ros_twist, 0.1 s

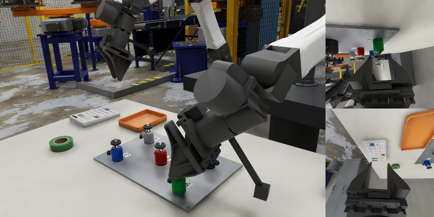R 520 -363 134, 49 -5 -87, 12 99 1, 44. L 668 116 55, 36 -74 -57, 90 43 1, 44. Camera 973 473 354, -57 -75 -34, -78 62 -5

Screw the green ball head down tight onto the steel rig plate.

right_twist: {linear: {x: 0.000, y: 0.000, z: 0.000}, angular: {x: 0.00, y: 0.00, z: 0.00}}
right_gripper: {position: 0.044}
left_twist: {linear: {x: -0.039, y: 0.046, z: 0.073}, angular: {x: 0.05, y: 0.15, z: -0.04}}
left_gripper: {position: 0.044}
